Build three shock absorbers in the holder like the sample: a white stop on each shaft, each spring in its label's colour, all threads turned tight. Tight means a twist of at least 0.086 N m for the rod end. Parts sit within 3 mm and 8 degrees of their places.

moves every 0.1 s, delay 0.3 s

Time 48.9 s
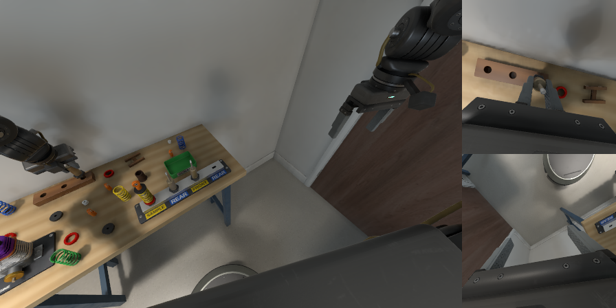C549 R585573334500600500403500477110e623484285 L352623342477592531579500561023e357539264

L564497507
L567499507
L569500507
L568500506
L567500506e539492538
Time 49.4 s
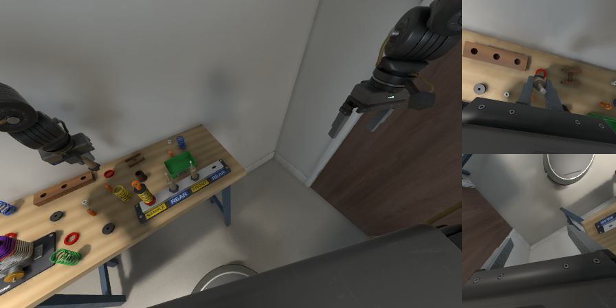C549 R585573334500600500403500477110e623484285 L375615344476592532579499561023e362531271

L567500507e547484538
L567500507e553483537
L568499507e555489535
L568500506e559488531
L567500506e561488527
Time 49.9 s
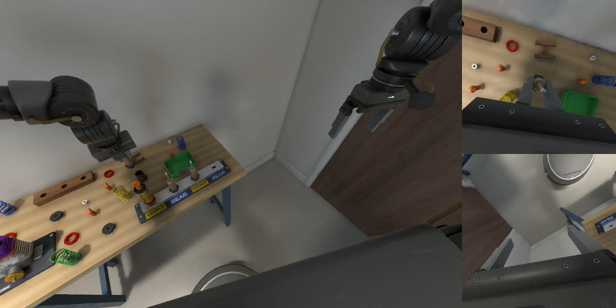C549 R585573334500600500403500477110e623484285 L412615348476592531579500561023e385525293

L568500506e562492524
L567499506e561501521
L568500506e566495515
L568500506e568494510
L567499507e566499507
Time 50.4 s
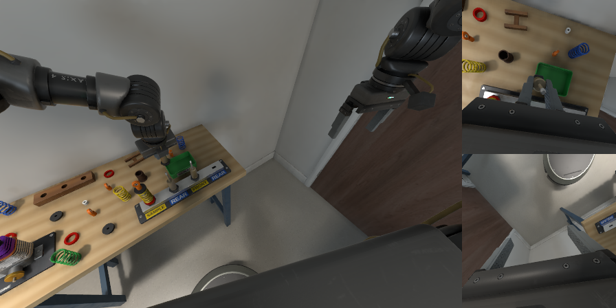C549 R585573334500600500403500477110e623485285 L442616351476592531579500561023e409522304

L565500506e561507505
L557505505
L545512504
L528518503
L514520501
